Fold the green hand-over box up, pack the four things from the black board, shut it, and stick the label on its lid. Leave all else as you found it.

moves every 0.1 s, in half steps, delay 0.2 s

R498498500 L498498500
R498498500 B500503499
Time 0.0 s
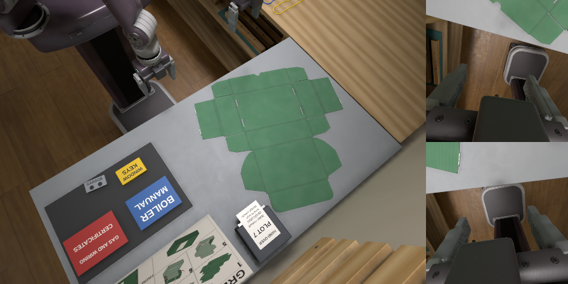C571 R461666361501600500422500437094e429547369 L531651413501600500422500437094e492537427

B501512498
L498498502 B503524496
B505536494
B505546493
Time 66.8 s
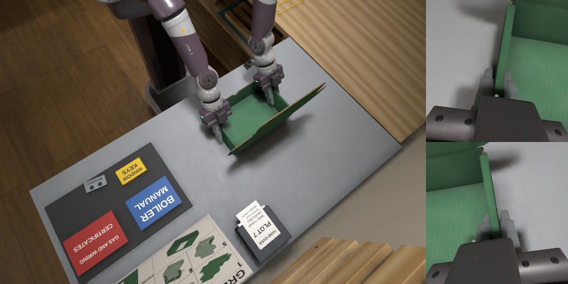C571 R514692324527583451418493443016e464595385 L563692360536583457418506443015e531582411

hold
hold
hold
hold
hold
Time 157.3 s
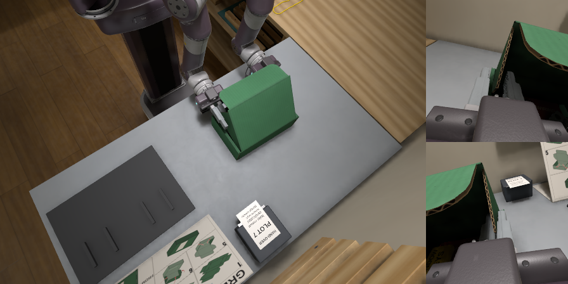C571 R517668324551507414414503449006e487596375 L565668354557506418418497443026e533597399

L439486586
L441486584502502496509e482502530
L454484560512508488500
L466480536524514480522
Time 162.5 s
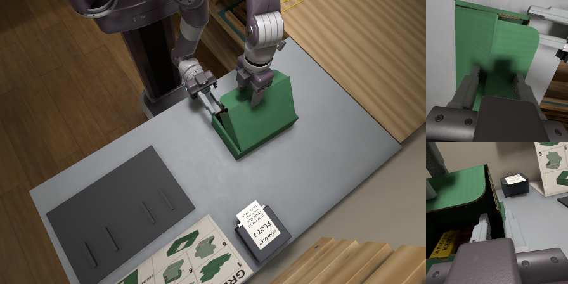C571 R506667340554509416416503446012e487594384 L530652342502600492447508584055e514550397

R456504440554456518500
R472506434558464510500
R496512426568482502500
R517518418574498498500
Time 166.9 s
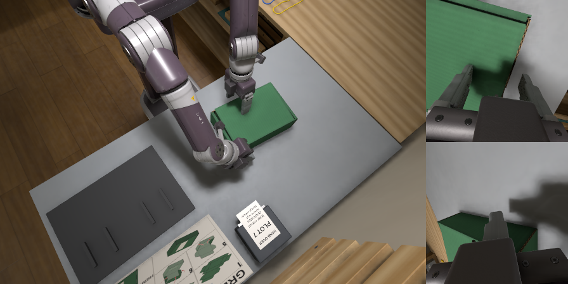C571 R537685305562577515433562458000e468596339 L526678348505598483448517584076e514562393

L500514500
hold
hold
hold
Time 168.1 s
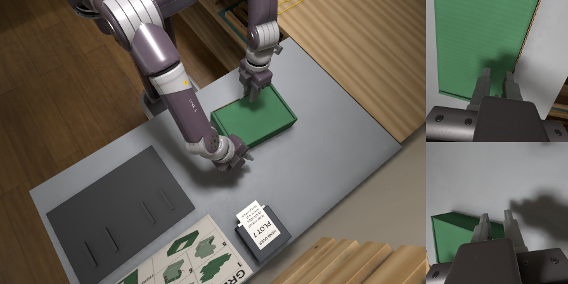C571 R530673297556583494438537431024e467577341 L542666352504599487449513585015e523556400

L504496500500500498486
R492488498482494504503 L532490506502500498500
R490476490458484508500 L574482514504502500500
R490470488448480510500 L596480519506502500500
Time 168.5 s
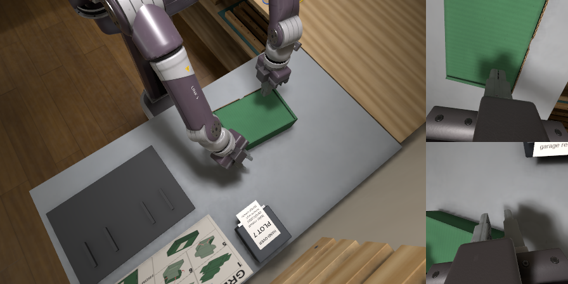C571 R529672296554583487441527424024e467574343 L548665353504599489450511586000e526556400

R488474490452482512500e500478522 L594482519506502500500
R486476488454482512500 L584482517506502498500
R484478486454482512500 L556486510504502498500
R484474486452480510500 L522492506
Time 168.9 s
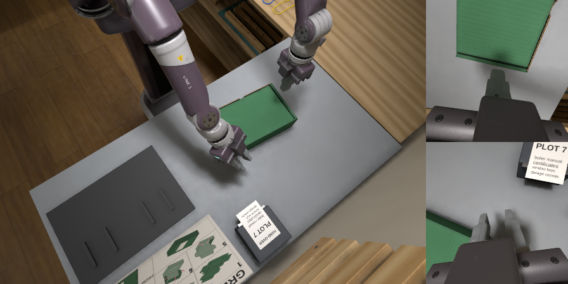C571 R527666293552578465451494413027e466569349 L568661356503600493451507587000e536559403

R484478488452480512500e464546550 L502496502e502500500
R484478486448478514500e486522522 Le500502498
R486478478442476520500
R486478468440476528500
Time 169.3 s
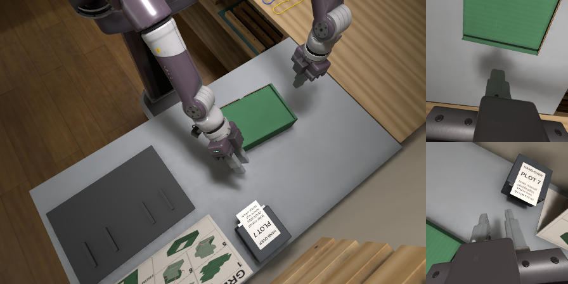C571 R525660289553566447465460415027e459575358 L573660357504600494452507587000e538559403

R488482466440478532500
R488484464442478532500
R490488464442478532500
R492488462442478532500
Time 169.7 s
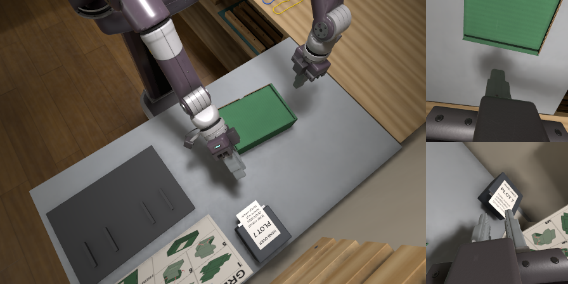C571 R523656282553549431491422438027e459578358 L573660357504600495452507587000e538559403

R494490468448480528500 L498498502
R496492482468488516500e486544506 Le502500498
R496496496488496506500
hold
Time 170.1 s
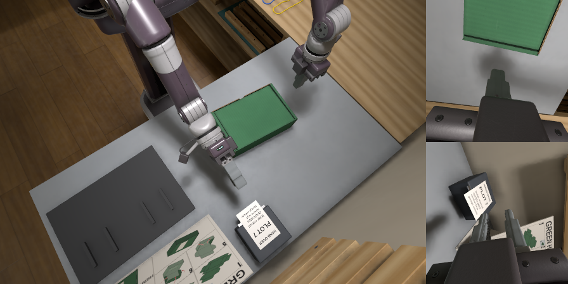C571 R522654275555532423517405473027e458586357 L573660357504600495452507587000e538559403

hold
hold
hold
R500500502
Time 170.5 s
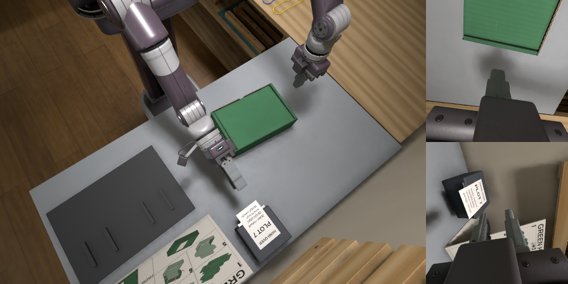C571 R521653274555531422518405475027e457587357 L573660357504600495452507587000e538559403

hold
hold
R500504500
R504540492
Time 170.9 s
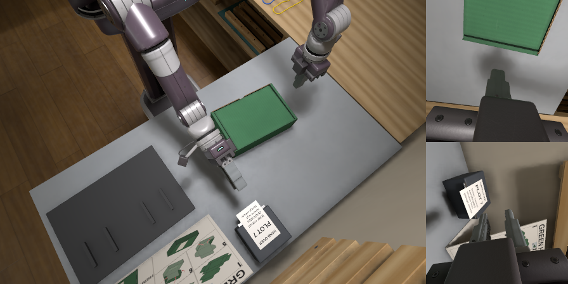C571 R522654274555531422518405475027e458587357 L573660357504600495452507587000e538559403

R508578484500500500503
R510592480
R512584478
R514556476
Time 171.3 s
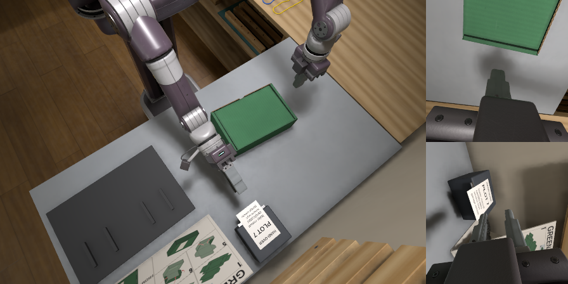C571 R523665272555531423518405475030e460600354 L573660357504600494452507587000e538559403

R516528472
R520512470
R520508470500500500470
R512502482
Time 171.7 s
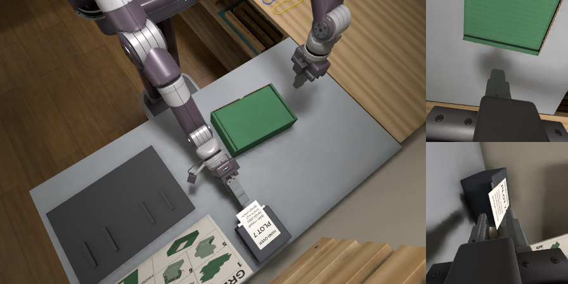C571 R527676265555531422518405475030e462613350 L573660357504600494452507587000e538559403

hold
R500500500500500500510
hold
hold
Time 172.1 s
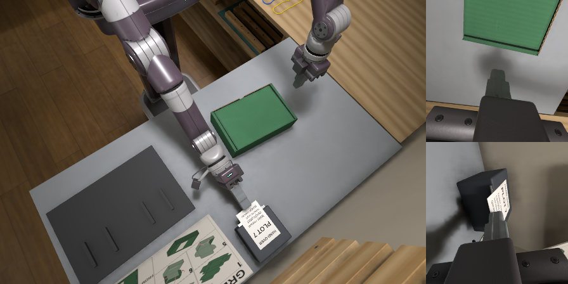C571 R529677263555531422518405475000e463615350 L573660357504600495452507587000e538559403

hold
hold
R498496502500500500490
hold
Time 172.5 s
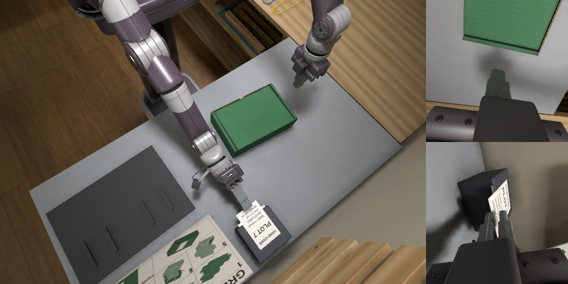C571 R529677263555531422518405475010e463615350 L573660357504600495452507587000e538559403

hold
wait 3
R500492500
R500482498
R502468494
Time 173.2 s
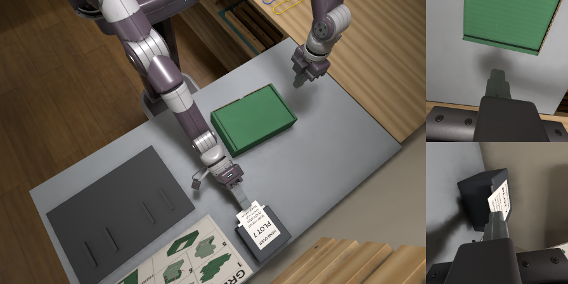C571 R529677263555531423518405475000e463615350 L573660357504600495452507587000e538559403

R504458490
R504448492
R502436496
R498424500
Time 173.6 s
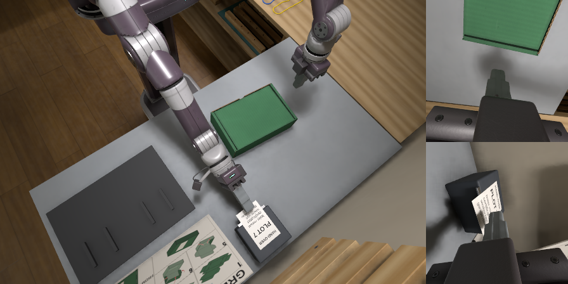C571 R530669261555531423518405475000e463608349 L573660357504600495452507587000e538559403

R494414506
R498432532
R502468572500502498500
R505496600498504500500
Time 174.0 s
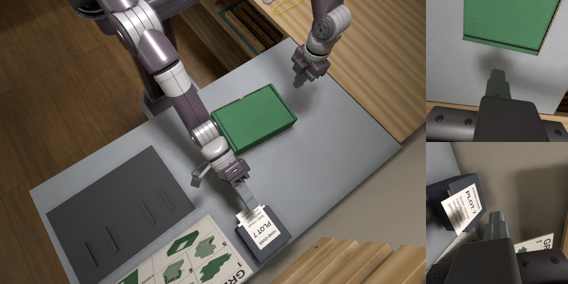C571 R530653264555531423518405475000e462593351 L573660357504600495452507587000e538559403

R507504608498506500500
R507506610500506500500
R505508610500504500500
R505506610500504500500
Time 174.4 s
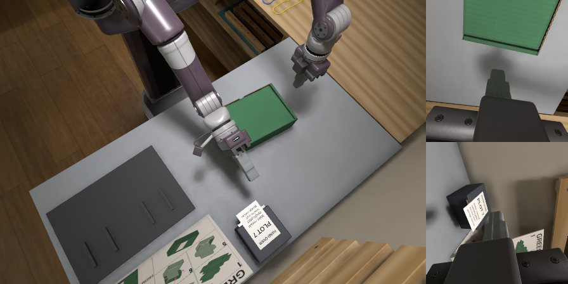C571 R531653286552531420517405474000e465585363 L573660357504600495452507587000e538559403

R505506610500506500500e516488562
R505506610500506500500
R507506610500504500500
R507506608498504500500
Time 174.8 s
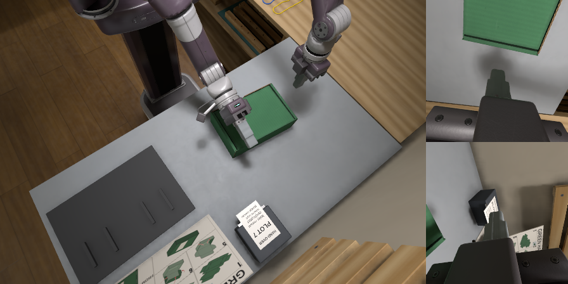C571 R532655309550531419516405473000e468581376 L573660357504600495452507587000e538559403

R505506608498506500500
R505506610500506500500
R505506610500504500500
R503504584500504500500
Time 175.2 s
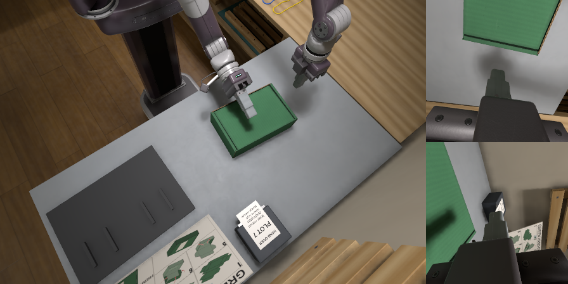C571 R534656333547531417515405473000e472579390 L573660357504600495452507587000e538559403

R500502542
hold
hold
hold
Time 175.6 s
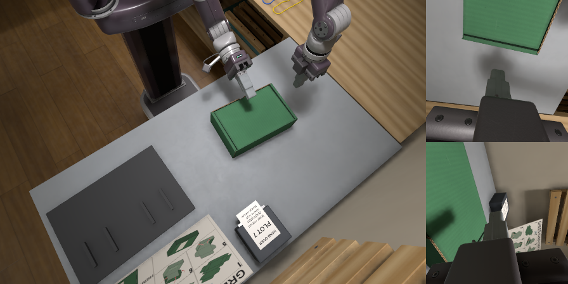C571 R535657344545531416514405473000e474580397 L573660357504600495452507587000e538559403

hold
hold
hold
R496496502
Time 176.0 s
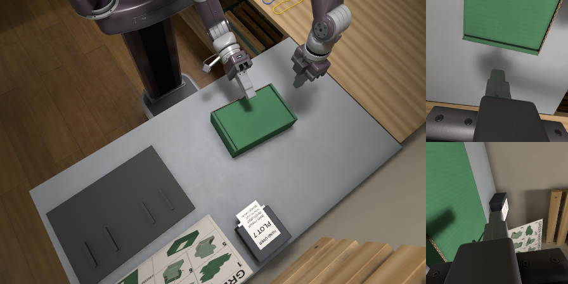C571 R535657344545531416514405473000e474580397 L573660357504600495452507587000e538559403

hold
hold
hold
R488498448500496500514
R477496394500494500528e472502432 Le500500500
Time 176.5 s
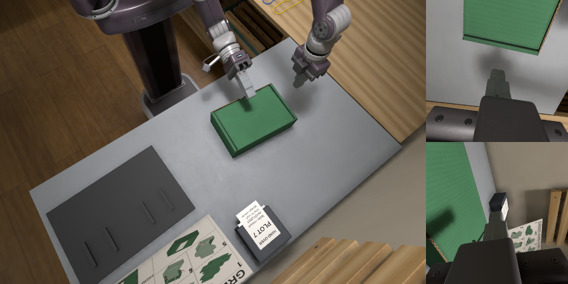C571 R534657344545531416514405473000e474579397 L573660357504600495452507587000e538559403

R469494372500494500500
R469492372500494500500
R469492374500494500500
R469492376500494500500
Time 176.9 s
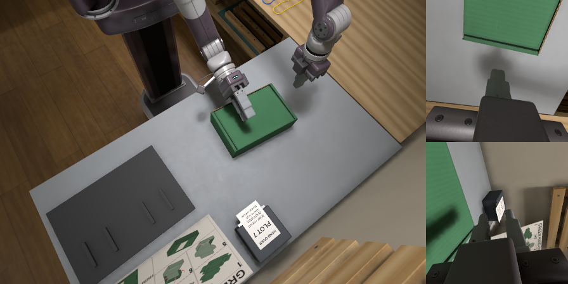C571 R530656319549531418516405474028e468580382 L573660357504600495452507587000e538559403

R471492376500492498500
R469494374500492498500
R469494374500494500500
R471492382500494500500
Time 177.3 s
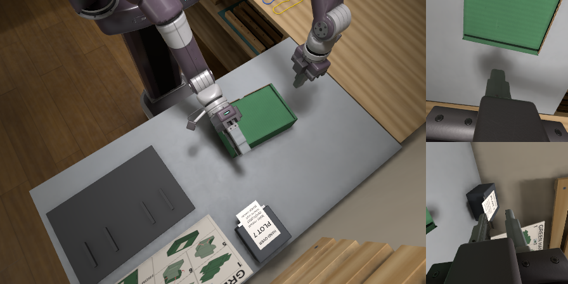C571 R524655292553530421517405475028e462583366 L573660357504600494452507587000e538559403

R478494428
R488496476
R496494500
hold
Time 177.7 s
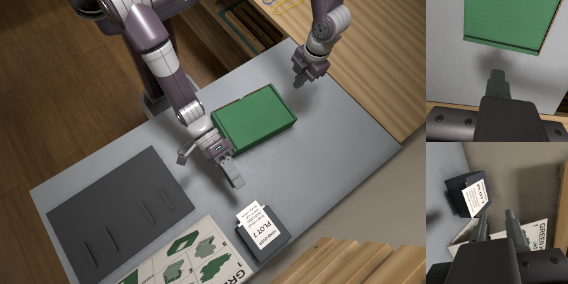C571 R520655275555530423517405475028e458586357 L573660357504600495452507587000e538559403

hold
hold
R500500500
R502498500
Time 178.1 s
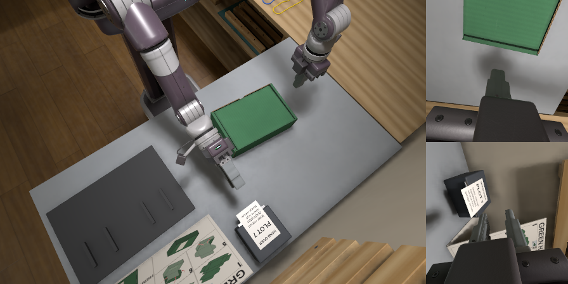C571 R520654275555530422517405475028e458586357 L573660357504600495452507587000e538559403

hold
hold
hold
R504534490
R512568480
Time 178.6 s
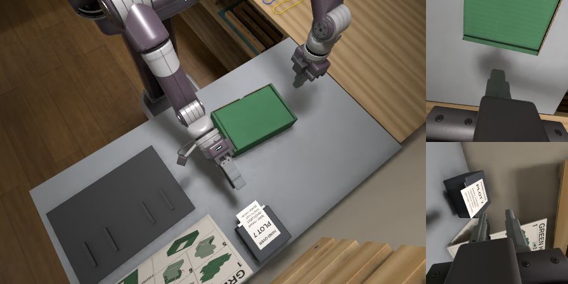C571 R521654275555530422517405475028e458586357 L573660357504600495452507587000e538559403

R516584476
R516578478
R516562478
R516540474
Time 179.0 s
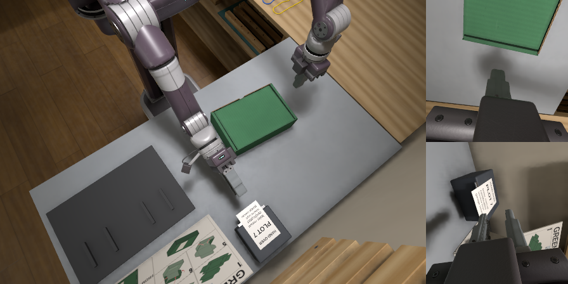C571 R524668270555530422517405475028e461603352 L573660357504600494452507587000e538559403

R518522472
R518512472
R514506476
R510502484
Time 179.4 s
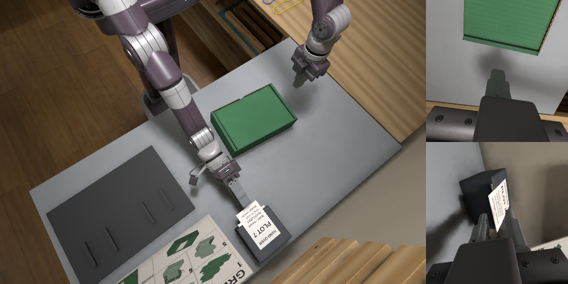C571 R529677264555530422517405475028e463614349 L573660357504600494452507587000e538559403

R504500492
hold
R498496502500500500500
R498496502500500500472
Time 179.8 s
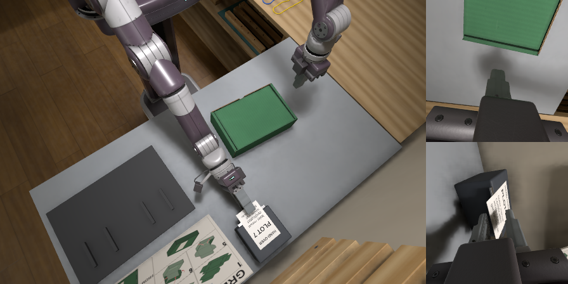C571 R531678261555530422517405475028e464617348 L573660357504600495452507587000e538559403

hold
hold
hold
R498502502
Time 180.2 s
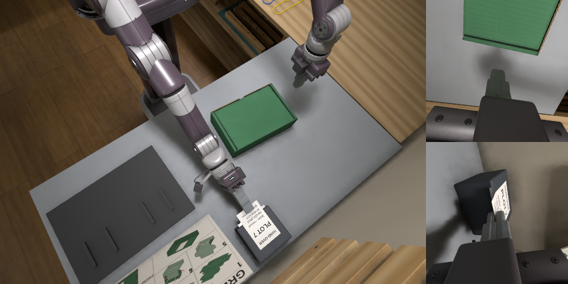C571 R531677261555530422517405476000e464617348 L573660357504600495452507587000e538559403

R500492500502500502500
R502480496
R506464490
R510452484
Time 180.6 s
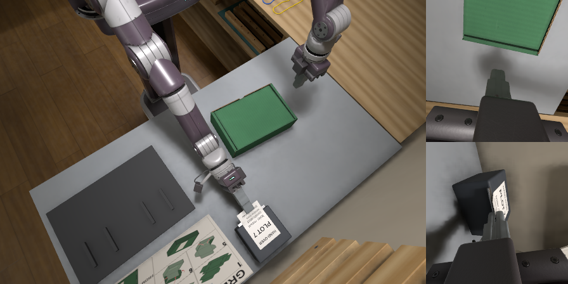C571 R531676261555531422518405475000e464615348 L573660357504600495452507587000e538559403

R506442490e500468498 Le500504498
R500428498
R496418504
R494418508
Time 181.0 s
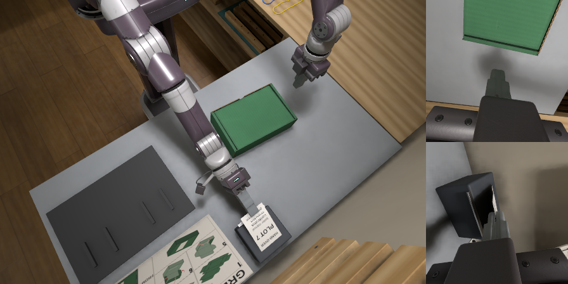C571 R533665258555531422518405475000e464607348 L573660357504600495452506587000e538559403

R494446508
hold
R498498500
hold
